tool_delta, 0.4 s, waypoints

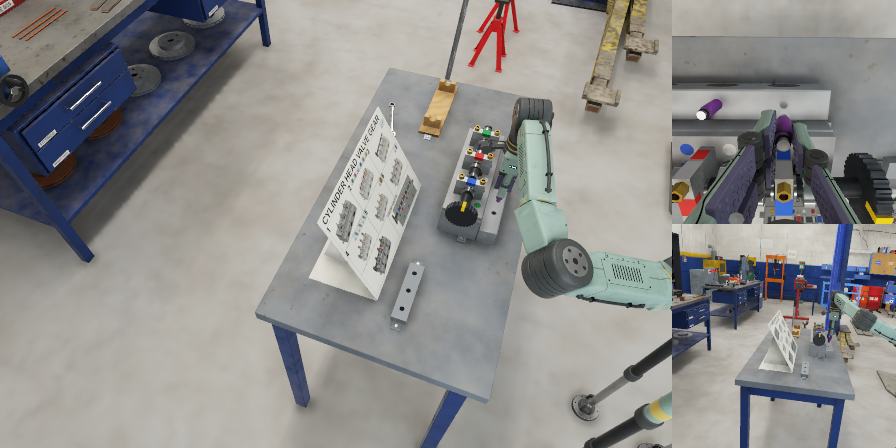R 411 949 823, 0 100 0, -37 -1 -93, 14. Base. Camera 1107, -2 80 60, 100 3 0

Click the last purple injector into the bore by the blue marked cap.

R500500517500500500493 B500501500
